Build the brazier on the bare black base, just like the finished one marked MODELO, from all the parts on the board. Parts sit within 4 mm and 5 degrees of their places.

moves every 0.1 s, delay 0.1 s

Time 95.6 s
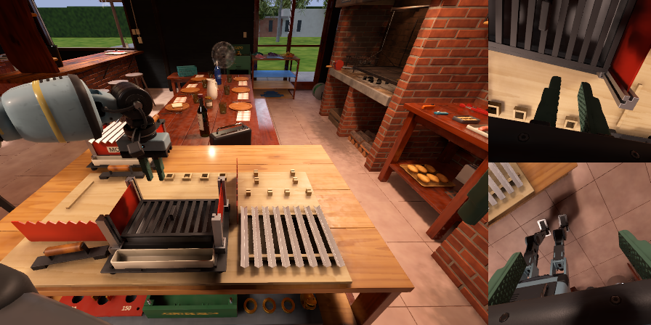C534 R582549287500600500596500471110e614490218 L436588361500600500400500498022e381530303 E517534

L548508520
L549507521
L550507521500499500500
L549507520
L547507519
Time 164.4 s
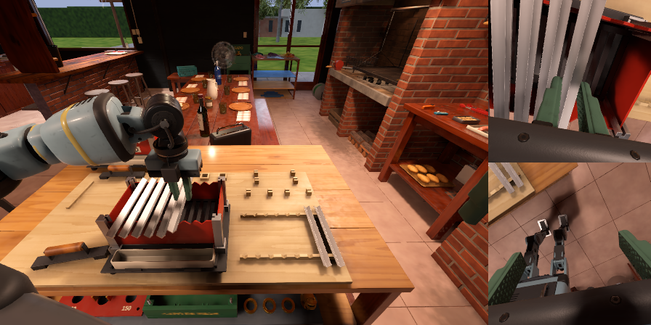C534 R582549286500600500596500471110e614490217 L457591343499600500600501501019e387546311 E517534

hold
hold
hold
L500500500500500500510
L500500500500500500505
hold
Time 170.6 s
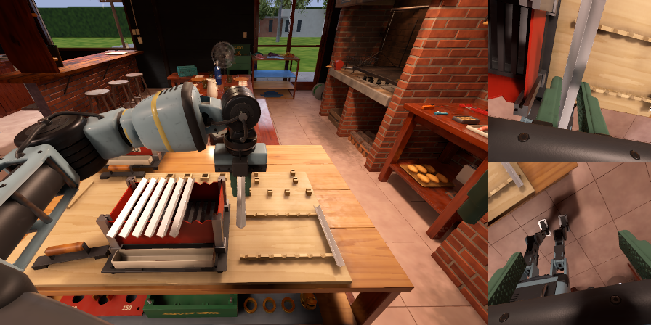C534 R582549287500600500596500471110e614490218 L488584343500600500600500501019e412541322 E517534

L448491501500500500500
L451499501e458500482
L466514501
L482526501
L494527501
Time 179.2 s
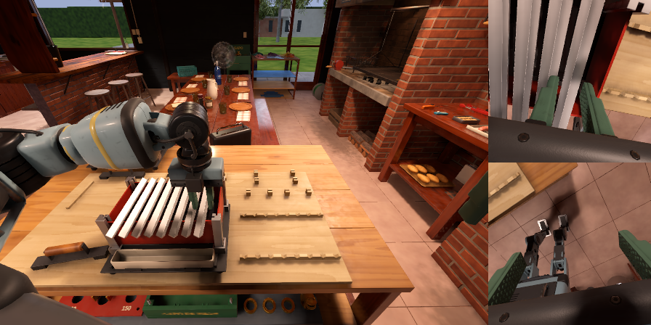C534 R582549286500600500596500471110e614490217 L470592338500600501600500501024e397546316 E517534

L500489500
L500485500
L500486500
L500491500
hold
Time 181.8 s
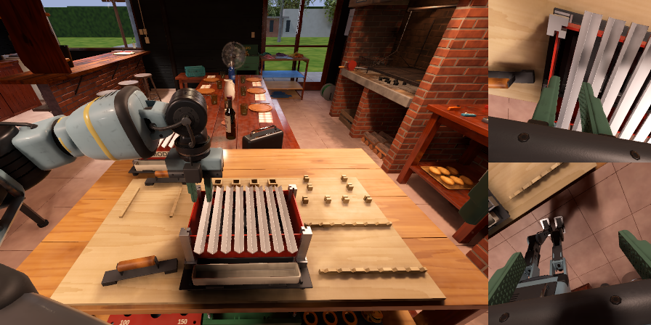C534 R582549286500600500596500471110e614490217 L470585338500600501600500501024e397543316 E517534

B497527499
B498524500
B498521500
B498517500
B498513500
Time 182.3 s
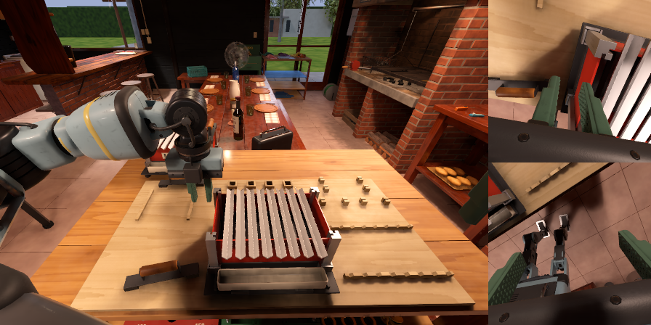C534 R582549286500600500596500471110e615489217 L470586338500600501600500501024e398543316 E517534

B499508500
B500504500
hold
hold
hold
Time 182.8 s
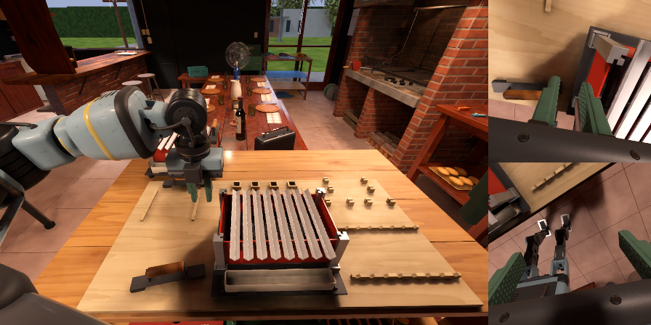C534 R582549286500600500596500471110e614490217 L470585338500600501600500501024e397543316 E517534

hold
hold
hold
hold
L497503497500494500516
L494506492500486500500
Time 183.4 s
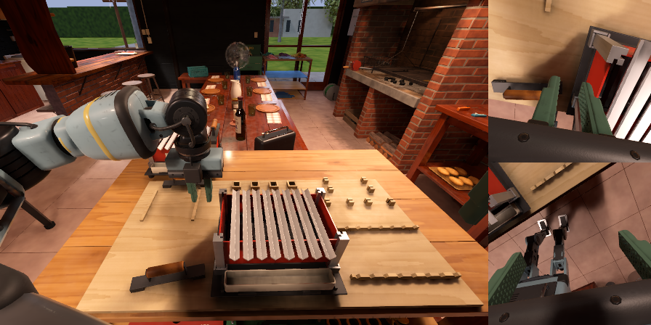C534 R582549286500600500596500471110e614490217 L470585338500600501600500501024e397543316 E517534

L490509487500477500500
L486512485500471500500
L485514482500467499500
L485514481500464499500
L484514481500463500500
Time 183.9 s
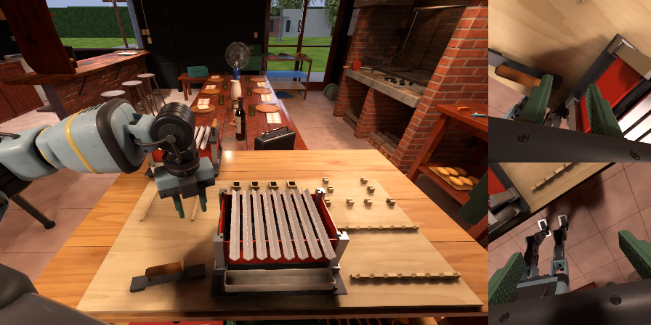C534 R582549286500600500596500471110e614490217 L464591331500600501590500544040e390546313 E517534

L484515481500464500500
L484515481500464500500e482502486
L484515481499464499500
L484515481499464499500
L484515481500464500500
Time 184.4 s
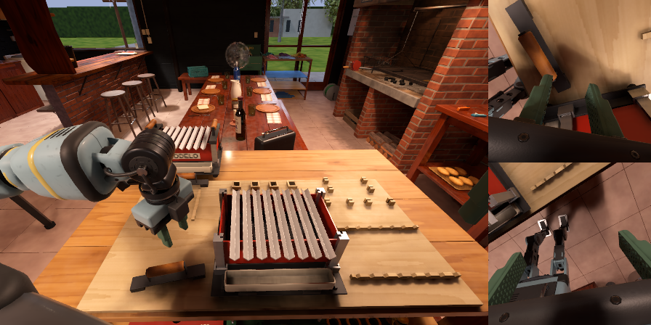C534 R582549287500600500596500471110e614490218 L455600320500600501534499594040e378549304 E517534

L486513484500468500500
L489511486500473500500
L491508489500479500500
L494505493500486500500
L497503497499493500500
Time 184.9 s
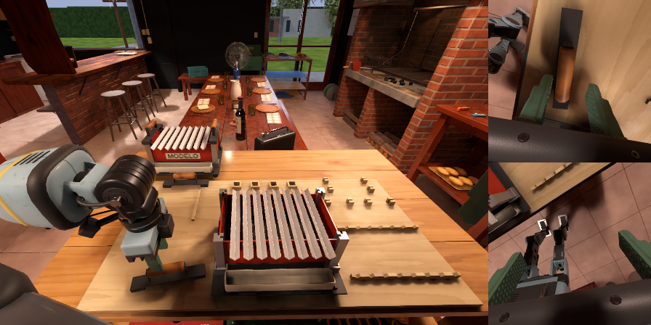C534 R582549287500600500596500471110e614490217 L448606312500600502484498599040e372551297 E517534

hold
L500500500500500500500
hold
L501501500
L503507500
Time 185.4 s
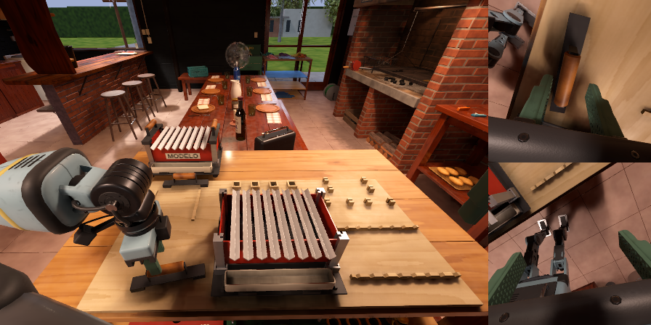C534 R582549287500600500596500471110e614490217 L448607311500600501480499598040e372552297 E517534

L506513500
L506520500
L504524500
L501522500e501505501
L500516500500500499500
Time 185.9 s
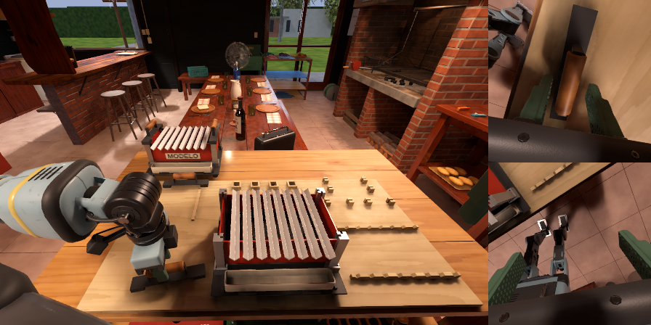C534 R582549287500600500596500471110e614490217 L450616311499600501480499598040e374555299 E517534

L500508500
L500503500
hold
hold
L500500499500500500460
hold
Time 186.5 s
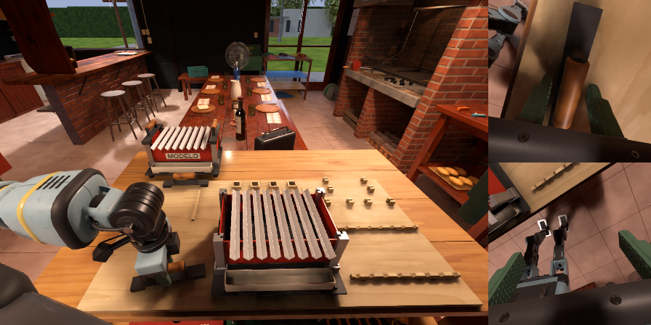C534 R582549287500600500596500471110e614490217 L450619311500600501480499598040e374556299 E517534

L500500500
hold
hold
hold
L500495500
L500486500
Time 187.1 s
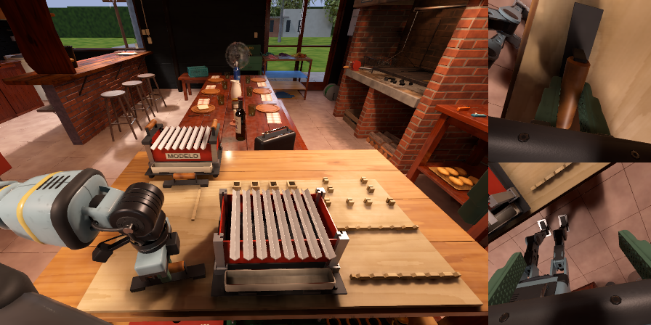C534 R582549287500600500596500471110e614490217 L450619311500600501480499598021e374556299 E517534

L500473500
L500460500
L502453501500498501500
L504451503500494501500
L510451506500488500500e511479512
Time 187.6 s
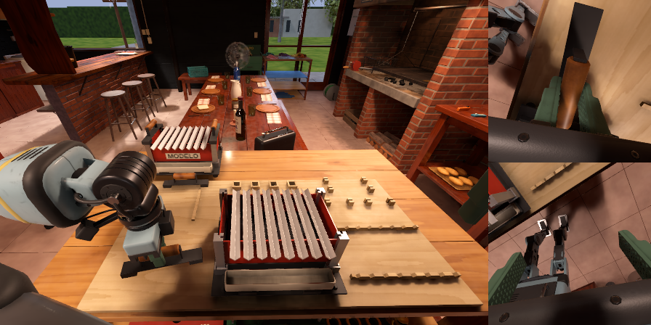C534 R582549287500600500596500471110e614490218 L451597312500600502476498597021e375549300 E517534

L516453510500480500500
L522459515500472500500
L527467518500466500500
L529477519500463500500
L529485520500463500500
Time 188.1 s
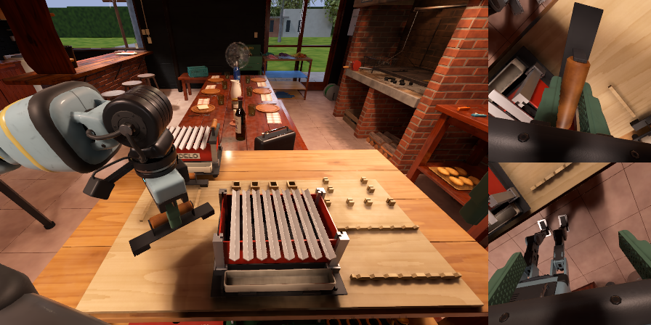C534 R582548286500600500596500471110e614489217 L462578318500600501434499575021e385540309 E517534

L529490520500463499500e528488515
L529494519500463499500e527489513
L527497518501465499500e526492511
L524501516501470500500e523495509
L518505512500477500500
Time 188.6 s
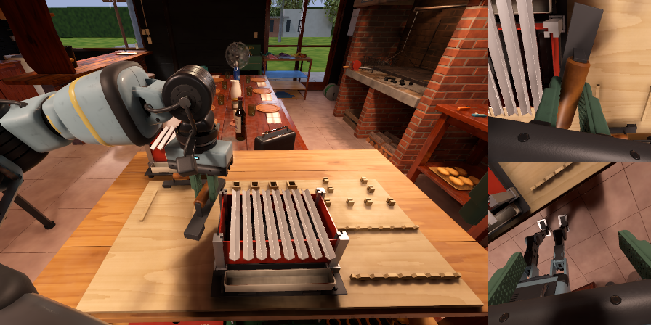C534 R582549286500600500596500471110e614490217 L477574329500600501401500517021e401535317 E517534

L511511507500487499500
L504511503500494499500
hold
L500500500
hold
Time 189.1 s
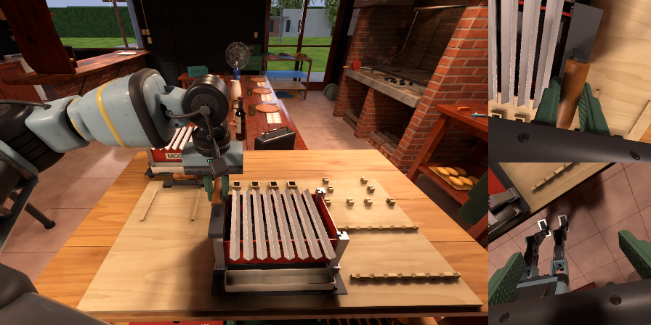C534 R582549287500600500596500471110e614489217 L481578332501600501400501499021e406535319 E517534

hold
L501504499500500501500
L502510499
L501514499
L500515499
L500509500
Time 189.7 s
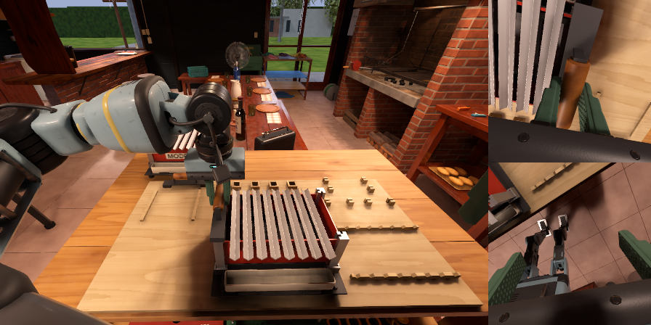C534 R582549287500600500596500471110e614490217 L482582332500600501400500499021e406537320 E517534

hold
L500500500
hold
hold
hold
L500500500500500500511
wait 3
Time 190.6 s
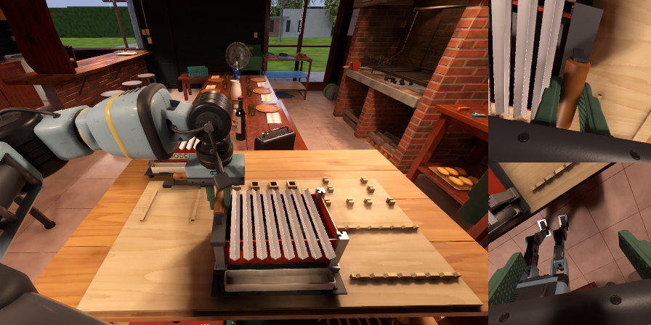C534 R582549287500600500596500471110e614490217 L482585332500600501400500499021e406538320 E517534

hold
hold
L500495500
L500486500
L500475500
